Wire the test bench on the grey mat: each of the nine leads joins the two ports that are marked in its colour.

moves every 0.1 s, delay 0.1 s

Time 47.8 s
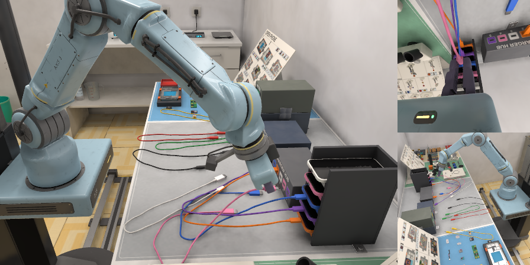C529 R544600377542591503494500600011e456519408

R518493502500501499500
R506498500
hold
hold
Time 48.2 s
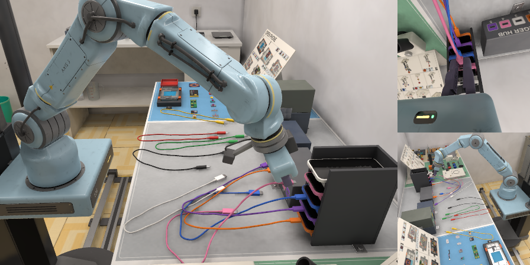C529 R548598378543590502495500600011e458521409

hold
hold
R506499496
R511498493
R512500494
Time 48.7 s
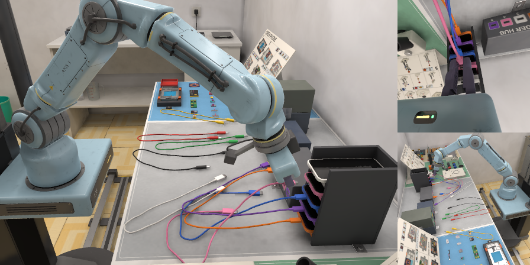C529 R550598377543590502495500600011e459522408

R509500498
R507499500
R506500500
R507500500
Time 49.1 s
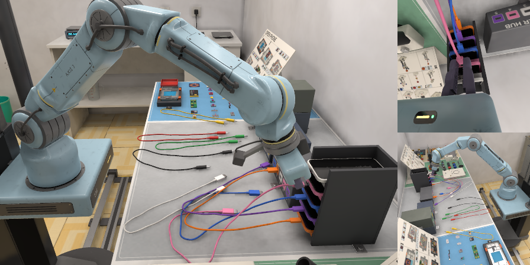C529 R554598376543590502495500600011e462525407

R508500501
R508500501
R509500501
R507500501
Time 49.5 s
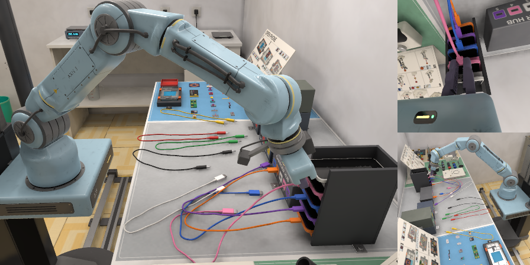C529 R556598376542591503495499600011e464527407

R505500500499499499500
R503500500
R500500500
R499500501
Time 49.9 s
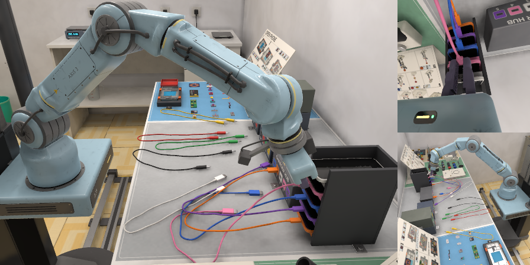C529 R556598376542591502495500600011e464527408

hold
hold
R500500500
R500500500500500500510
R500500500500500500507
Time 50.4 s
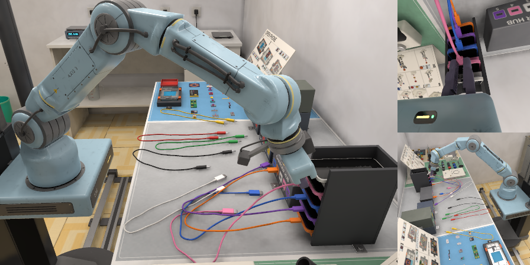C529 R556598376543590502495500600011e464527408

hold
hold
hold
hold
R494488501
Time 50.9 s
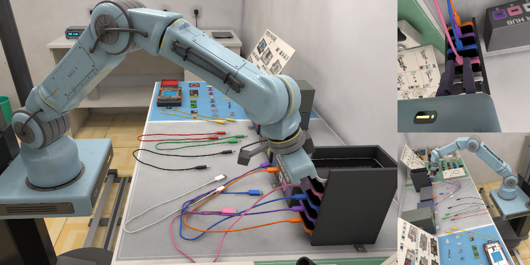C529 R556598376543590502495500600018e464527408

R488478506
R485482522
R488496538500499500513
R492509545e493487526
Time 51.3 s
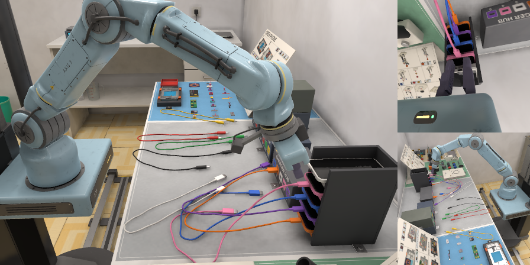C529 R552591380543590502495500600018e459521411

R495517545500498500500
R499522545500498501500
R500523544500498501500
R500524544500498500500
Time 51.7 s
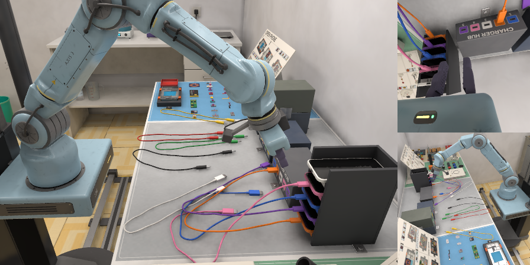C529 R549599402543590503492500600031e458517423

R499525544500498500500
R499524543
R500524543500498500500
R500524545
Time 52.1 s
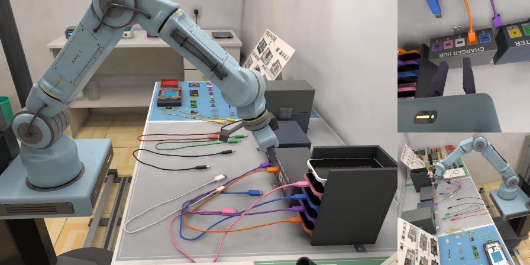C529 R549610421542590504490500599031e461519432

R499523544
R499520538
R499517531
R500509518
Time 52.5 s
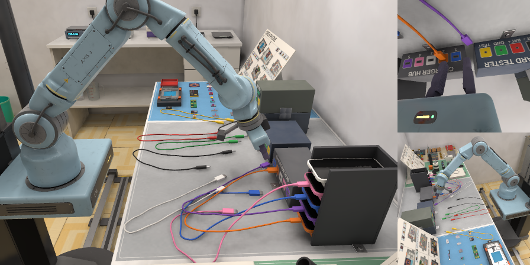C529 R548618437542590505488500599031e463521440

hold
hold
hold
hold
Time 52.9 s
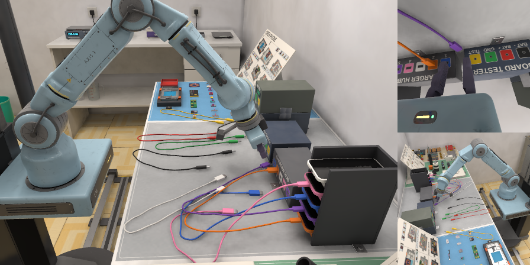C529 R548621442542590505489500599031e464522443

R500507498500496500497
R501514496500492500500
R502517496500492500500
R502515498500494500500
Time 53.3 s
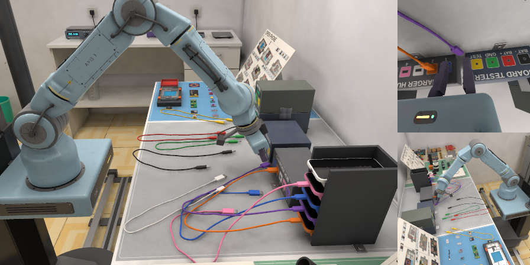C529 R549625441542590508480500598028e467525437

R502512500
R502510499
R501508501
R501507500
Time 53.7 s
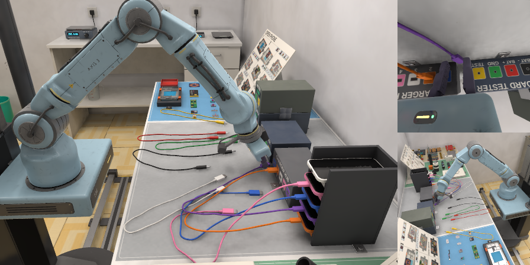C529 R550630441542590509478500598028e469527436

R501506500
R501504500
R500502500
R500502500500499500472
